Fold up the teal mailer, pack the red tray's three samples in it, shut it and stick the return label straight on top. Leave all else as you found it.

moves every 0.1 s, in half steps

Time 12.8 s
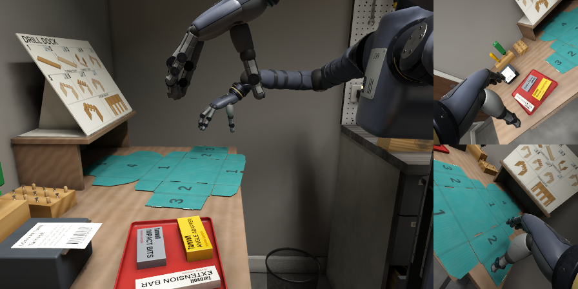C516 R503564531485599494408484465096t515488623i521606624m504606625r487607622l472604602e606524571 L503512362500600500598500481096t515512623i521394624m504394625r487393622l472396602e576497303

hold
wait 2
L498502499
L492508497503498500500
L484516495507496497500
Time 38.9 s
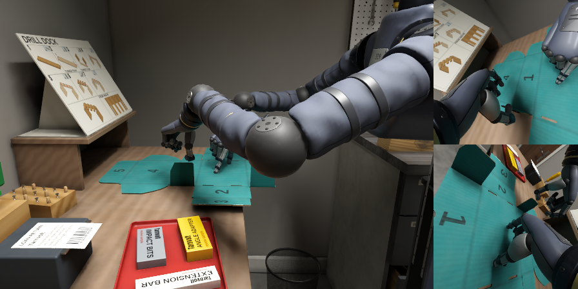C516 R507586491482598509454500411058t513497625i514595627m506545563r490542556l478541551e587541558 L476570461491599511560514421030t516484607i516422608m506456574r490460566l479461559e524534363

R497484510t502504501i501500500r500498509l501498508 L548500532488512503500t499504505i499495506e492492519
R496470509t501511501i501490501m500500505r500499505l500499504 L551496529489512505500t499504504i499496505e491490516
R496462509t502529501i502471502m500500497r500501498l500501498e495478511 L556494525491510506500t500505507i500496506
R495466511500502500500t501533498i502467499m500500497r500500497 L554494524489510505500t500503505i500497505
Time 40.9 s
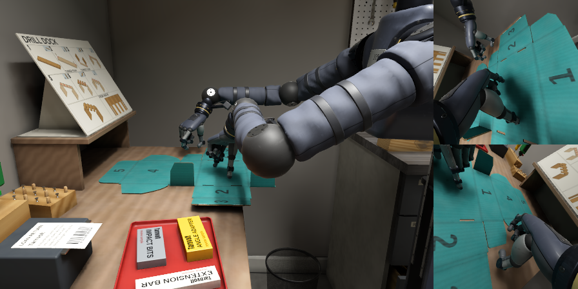C516 R479584530495600495434493425031t516515609i516578609m506544574r490540566l479539559e574535553 L506584477483598493540500408064t515507624i515400625m506456574r490460566l479461559e525540378

R493502507t500502498i500499498m499500500r499500500l500500501 L500500500
R496500502500502500500t500503498i500497498m500500499r500500499l501500500 Le497492500
R499500502t501497499i500504499m500500501r500500501l500500501
Rt500498499
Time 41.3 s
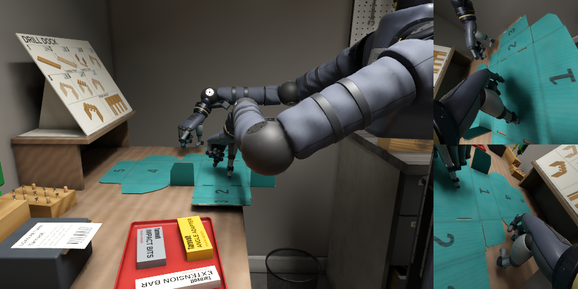C516 R478584531495600494433493426027t516518607i516576608m506544573r490540565l479539559e573535552 L506584478483598493540501408064t515507624i515400625m506456574r490460566l479461559e525539378

Ri500502499m500500501
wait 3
L501498498
L505496496
L505496496
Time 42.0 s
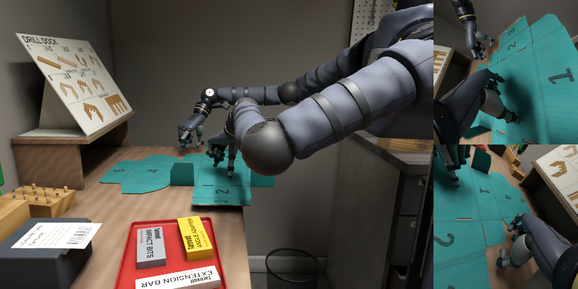C516 R478584531495600494433493426028t516517607i516577607m506544574r490540566l478539559e573535552 L506584477483598493540500408064t515507624i515400625m506456574r490460566l479461559e525539378

hold
hold
R502514497 L503514500
R502526494 L503528500
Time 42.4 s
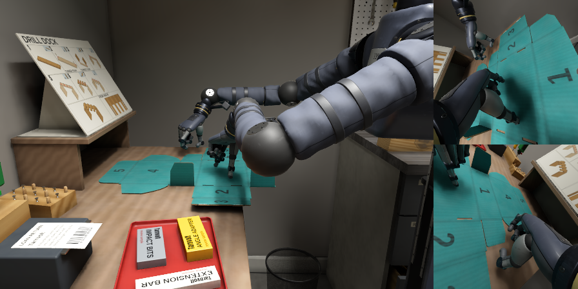C516 R478585531495600494433493426028t516517607i516577607m506544574r490540566l478539559e573535552 L507585477483598493540500408064t515507624i515400625m506456574r490460566l479461559e525539377

R501530491 L501532498
R500526493 L500530497
R499518492 L499534494t501497501i501499500
R495510489
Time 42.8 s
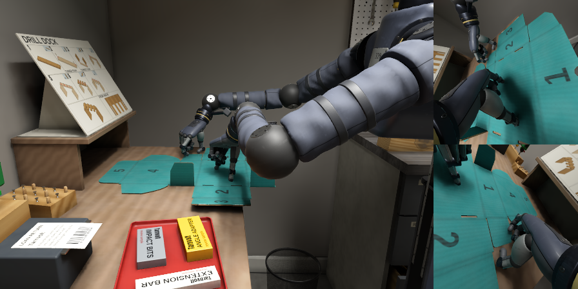C516 R479590529495600494433492426028t516517607i516577607m506544574r490540566l478539559e573538550 L507587478482598493540501408065t512509624i513401625m506456574r490460566l479461559e526541378

R493506485500500500500 L497534493498500499500t503496501i503498500
R495504484 Lt503497501i503499500
R496500485t501500500 Lt503492502i503505501m500500499r500500499l500500499
R495494486 Lt503486503i503512502m500500497r500500497l500500497
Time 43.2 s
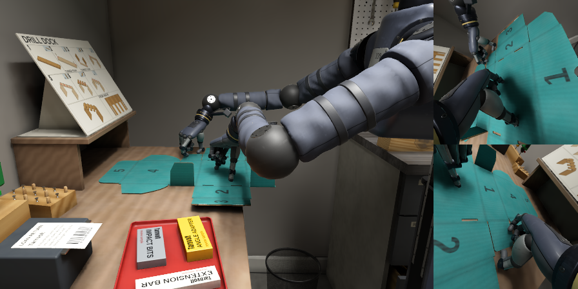C516 R479590527495600495433492426030t513515607i516577607m506544574r490540566l478539559e573538550 L507587478482598493540501408066t512510624i513401625m506456574r490460566l479461559e526541378

R494482488 Lt503482504i503514503l501500497
R493470485t505502499 L497534490t503485503i503511502m500500497r500500497
R494464478 Lt503488503i503508502m500500497r500500497l501499498
R493464475t506503498e499484509 Lt503486503i503510502m500500497l500500498
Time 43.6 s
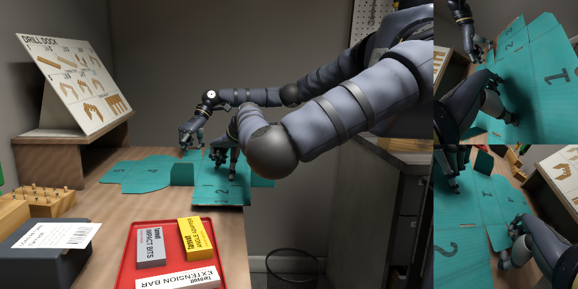C516 R479584526495600495433492426031t513515608i516577607m506544574r490540566l478539559e573536552 L507587478482598494540502408066t512510623i512402625m506456570r490460562l479460556e526541378

R494466474497500500500t507503498e500484510 Lt503485503i503511502m500500497r500500497l500500498
R494472478496500502500t507503498 Lt504487503i503509502m500500497r500500497l500500498
R495482494490500507500t506502499 Lt504488503i503508502m500500497l500499498
R493496513483500513500 Lt504490503i503507502m500500497r500499498l500499498
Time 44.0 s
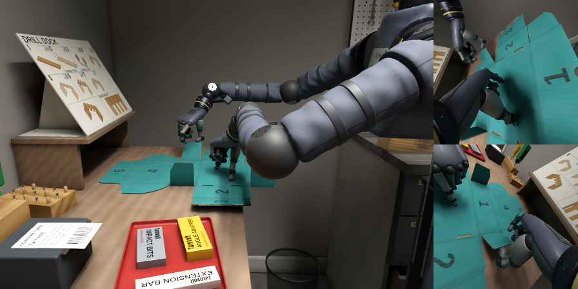C516 R479577523491599491434488426027t519518606i516577607m506544574r490540566l478539559e574534554 L507587478482598493540501408066t512509624i513401625m506456566r490460559l479460553e526541378

R495514528478500516500t501500499 Lt503492502i502506502m500499498l500499499
R495526531477500518500t497499500 Li502506502m500499500r499498500
R494538525485502514500t496498501 Lt503489502i502509502r499498500
R494542518493502507500 Lt503484503i503514502m501500500
